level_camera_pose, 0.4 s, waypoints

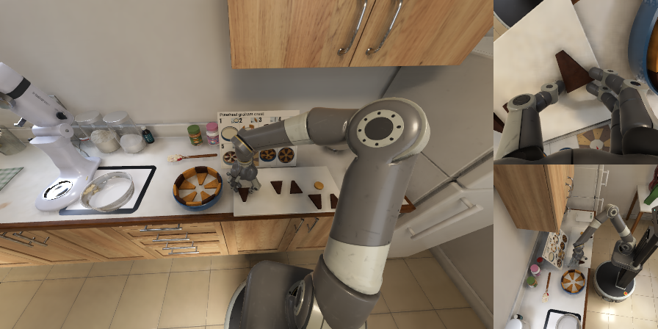R -8 659 462, 0 100 0, -87 0 49, 38, tips 0 -32 176, 30 31 178, 0 30 177, -30 114 166. Base. Head 11 47. Camera 694, 0 73 68, 100 0 0
R498665366500600500413500549038t500500500i500500500m500500500r500500500 B500500500 E500500

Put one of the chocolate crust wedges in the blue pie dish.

R499665349500600500412500547035t500501499i500497499m500499500r500504497 B500500501
